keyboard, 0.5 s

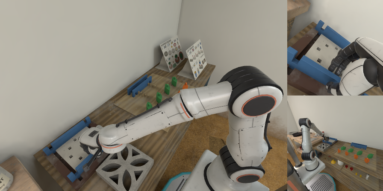R -246 658 362, -9 99 7, -81 -12 58, 25, tips 21 43 176, 34 89 178, 9 89 178, -14 58 87, -31 56 78. Base. Camera 736, 0 63 78, 100 -1 0

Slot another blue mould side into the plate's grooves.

> d13 r61 w34 x1 ring 0 0 5 little 1 -1 4
